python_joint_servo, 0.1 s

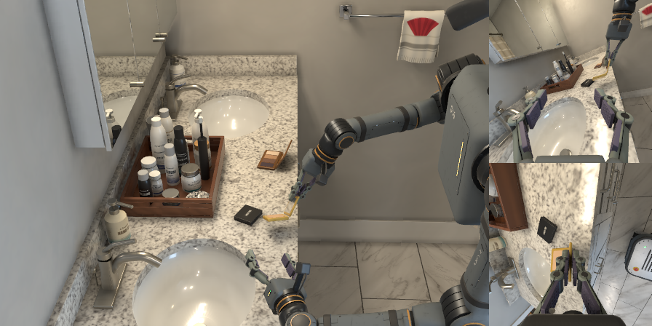R joints -23 51 123 33 -62 119, 441 -326 91, 50 2 -87, -87 1 -50, 4. L joints 2 -3 81 92 -70 -123, 505 -19 138, 35 -94 4, -85 -33 -40, 84. Torso joints 890. Camera 446 1049 1106, 8 -83 -55, -100 -7 -4
right.servo_j([-0.399, 0.887, 2.151, 0.575, -1.084, 2.069])
right.gripper.move(0.004)
left.servo_j([0.030, -0.054, 1.409, 1.613, -1.218, -2.146])
left.gripper.move(0.084)
torso.move(0.890)

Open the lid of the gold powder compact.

right.servo_j([-0.442, 1.086, 2.142, 0.475, -1.108, 2.223])
right.gripper.move(0.000)
left.servo_j([0.029, -0.054, 1.410, 1.613, -1.217, -2.145])
